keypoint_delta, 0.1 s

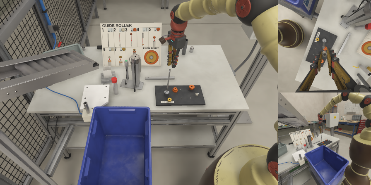R 173 711 831, 0 100 -1, -44 1 90, 16. Base. Camera 976, -1 75 66, 100 1 0

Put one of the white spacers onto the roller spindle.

R497503497493500515506500487 B500500500
